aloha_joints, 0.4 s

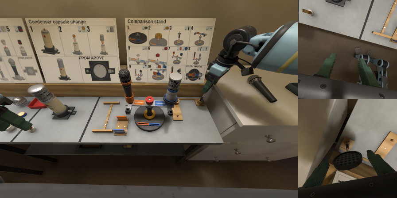R joints 135 44 -102 83 -80 88 -3, 594 -292 137, 1 1 -100, -66 75 0, 89. L joints 144 85 -86 134 -71 107 -126, 335 374 211, 0 1 -100, 5 -100 -1, 52. Torso joints 325. Base. Head 1 49. Camera 218 1 463, 66 1 -75, 2 -100 0
[2.516, 1.492, -1.505, 2.332, -1.240, 1.867, -2.201, 0.47, 2.363, 0.762, -1.780, 1.452, -1.403, 1.530, -0.047, 0.81, 0.325, 0.000, 0.000, 0.000, 0.018, 0.851]

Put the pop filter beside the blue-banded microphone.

[2.516, 1.492, -1.504, 2.333, -1.239, 1.867, -2.200, 0.47, 2.342, 0.768, -1.780, 1.456, -1.411, 1.508, -0.048, 0.81, 0.325, 0.000, 0.000, 0.000, 0.021, 0.850]
